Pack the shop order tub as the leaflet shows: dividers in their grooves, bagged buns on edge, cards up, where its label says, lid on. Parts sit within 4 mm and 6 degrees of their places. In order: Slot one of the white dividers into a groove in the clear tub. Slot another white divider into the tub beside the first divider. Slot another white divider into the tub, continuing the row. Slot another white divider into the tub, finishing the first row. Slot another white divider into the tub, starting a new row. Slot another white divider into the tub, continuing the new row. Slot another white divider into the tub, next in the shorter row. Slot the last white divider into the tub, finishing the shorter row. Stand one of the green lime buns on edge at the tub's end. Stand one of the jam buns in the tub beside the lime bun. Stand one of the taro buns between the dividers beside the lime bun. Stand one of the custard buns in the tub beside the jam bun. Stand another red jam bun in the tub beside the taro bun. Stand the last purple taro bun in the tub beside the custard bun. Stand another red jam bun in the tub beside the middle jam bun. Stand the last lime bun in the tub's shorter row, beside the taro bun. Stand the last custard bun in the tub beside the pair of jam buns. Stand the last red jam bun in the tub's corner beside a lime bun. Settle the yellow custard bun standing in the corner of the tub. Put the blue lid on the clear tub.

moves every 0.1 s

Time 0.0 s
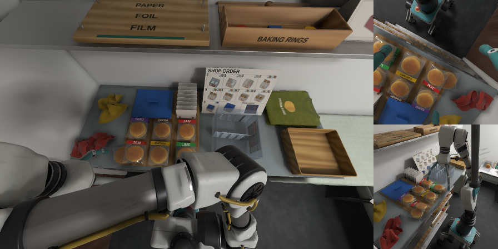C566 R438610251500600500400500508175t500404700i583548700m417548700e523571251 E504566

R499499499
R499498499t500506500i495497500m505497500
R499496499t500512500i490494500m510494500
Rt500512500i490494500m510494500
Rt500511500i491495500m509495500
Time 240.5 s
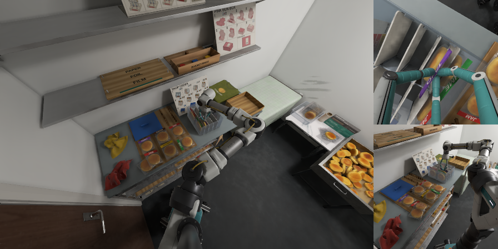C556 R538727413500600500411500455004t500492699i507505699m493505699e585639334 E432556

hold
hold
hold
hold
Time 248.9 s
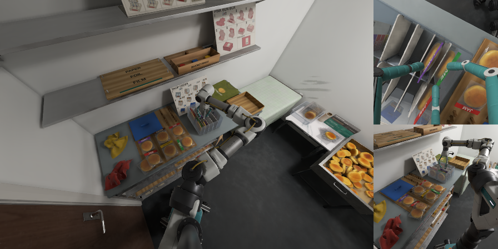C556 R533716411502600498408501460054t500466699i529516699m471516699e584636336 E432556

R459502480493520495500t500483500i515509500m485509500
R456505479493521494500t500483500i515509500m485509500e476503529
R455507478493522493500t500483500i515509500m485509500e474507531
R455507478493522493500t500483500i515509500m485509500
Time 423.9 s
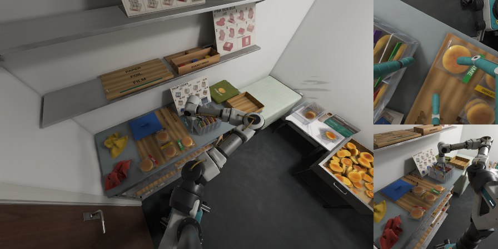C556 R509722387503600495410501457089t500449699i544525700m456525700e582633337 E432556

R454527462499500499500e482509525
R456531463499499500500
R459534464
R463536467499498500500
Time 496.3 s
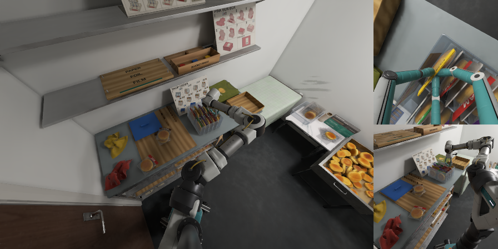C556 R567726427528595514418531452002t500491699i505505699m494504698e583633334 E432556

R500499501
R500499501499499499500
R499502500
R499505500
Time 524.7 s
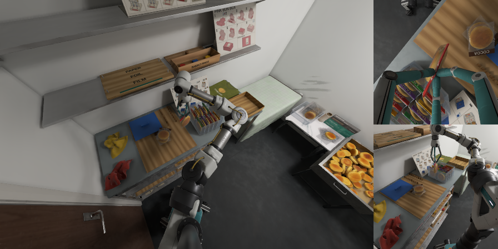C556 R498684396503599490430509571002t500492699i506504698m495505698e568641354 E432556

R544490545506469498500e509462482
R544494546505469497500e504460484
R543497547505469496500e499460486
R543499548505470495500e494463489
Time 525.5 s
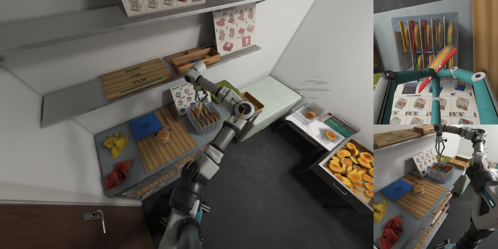C556 R529684430515599506401514509002t500492699i505505698m494504698e568622347 E432556

R542504548503471492500
R541504547503472491500
R539504544502473491500
R535503540502476491500
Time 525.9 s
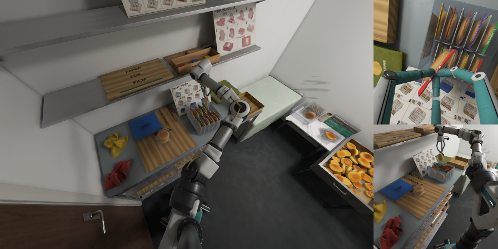C556 R544685447521597513405523478002t500492699i505505698m494504698e565625351 E432556

R530502533501479492500
R524502527501483493500
R517501518501488495500
R509500510
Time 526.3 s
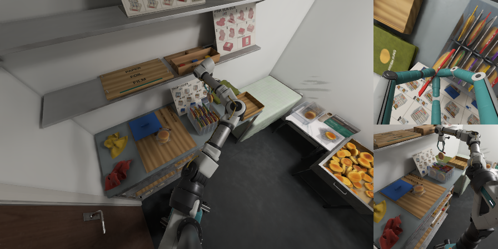C556 R552686456525595518413530460002t500492699i505505698m494505698e562627354 E432556

hold
hold
hold
hold
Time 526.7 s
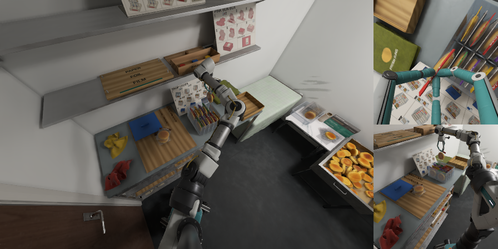C556 R552686457525595519414531460002t500492699i505505698m494505698e562627354 E432556

hold
R499498497
hold
R498498497
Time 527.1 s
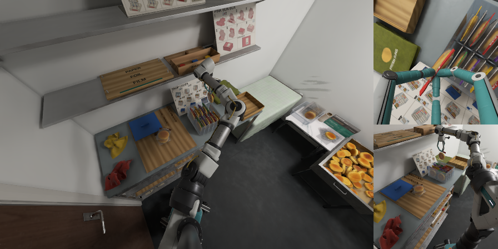C556 R552686457525595519414531460002t500492699i505505698m494505698e562627354 E432556

R499498497
hold
hold
R500498498
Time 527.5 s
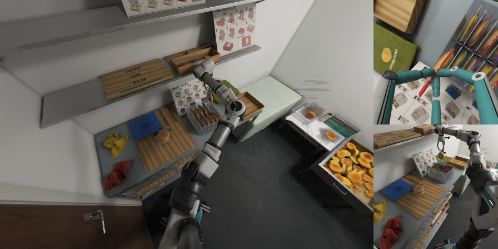C556 R552686456525595519414531460002t500492699i505505698m494505698e562627354 E432556

hold
hold
hold
hold
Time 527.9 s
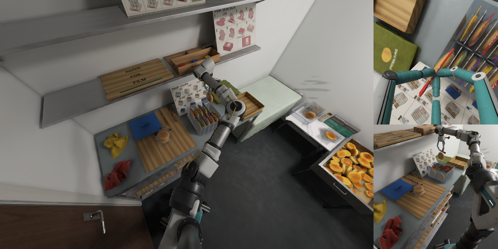C556 R552686456525595519414531460002t500492699i505505698m494505698e562627354 E432556

hold
R501501498500498500500
R502505497499497500500i500497500m501498500
R502507497499496499500t500502500i500498500
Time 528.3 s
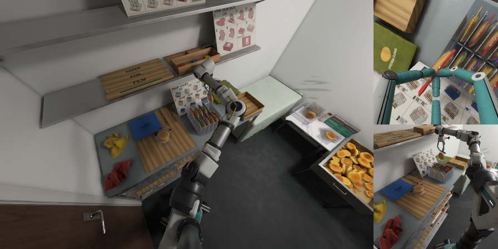C556 R552687456525595519415531458003t500492699i505505698m493505699e562627354 E432556

R502508497499495499500
R502508497499495499500
R502507497499495499500t500503499
R502505497
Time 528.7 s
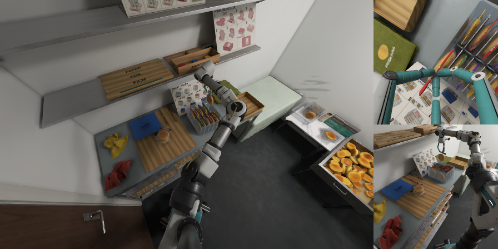C556 R553691456525595519418531452003t500492699i505505698m493505699e563627353 E432556

hold
hold
hold
hold
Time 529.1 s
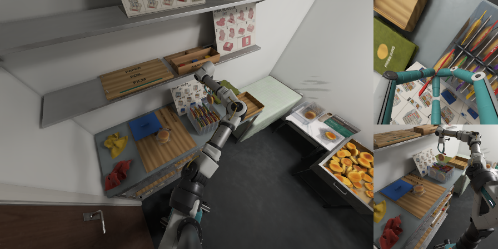C556 R553691456525595519418531452003t500492699i505505698m493505699e564627353 E432556

hold
hold
hold
hold
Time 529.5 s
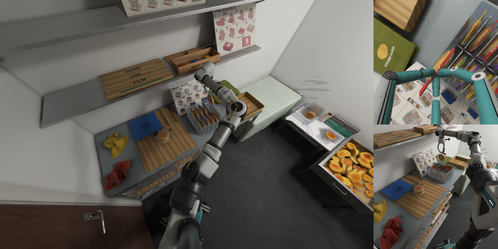C556 R553691456525595519418531452003t500492699i505505698m493505699e564627353 E432556

hold
hold
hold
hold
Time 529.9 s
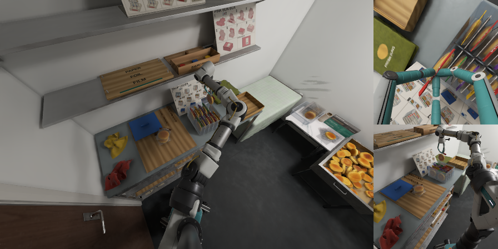C556 R553691456525595519418531452003t500492699i505505698m493505699e564627353 E432556

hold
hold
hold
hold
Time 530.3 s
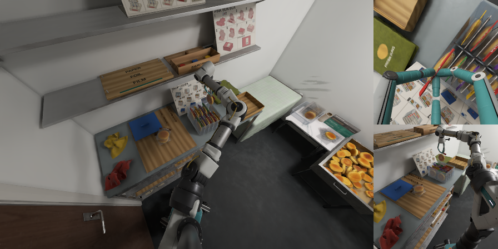C556 R553691456525595519418531452003t500492699i505505698m493505699e564627353 E432556

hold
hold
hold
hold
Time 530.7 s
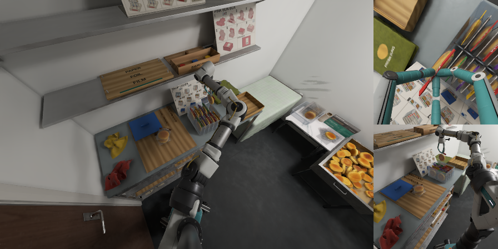C556 R553691456525595519418531452003t500492699i505505698m493505699e564627353 E432556

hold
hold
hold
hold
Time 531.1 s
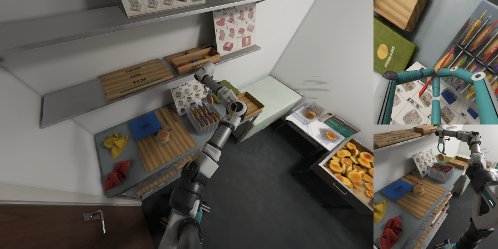C556 R553691456525595519418531452003t500492699i505505698m493505699e564627353 E432556

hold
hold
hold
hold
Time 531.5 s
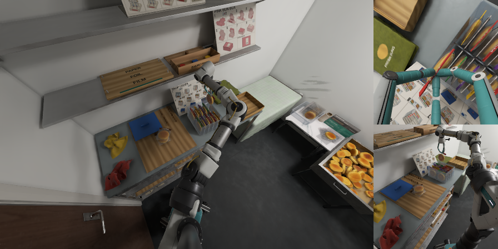C556 R553691456525595519418531452003t500492699i505505698m493505699e564627353 E432556

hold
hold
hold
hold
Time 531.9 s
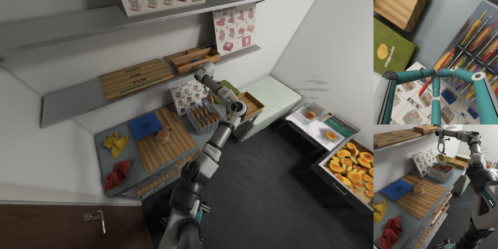C556 R553691456525595519418531452003t500492699i505505698m494505699e564627353 E432556

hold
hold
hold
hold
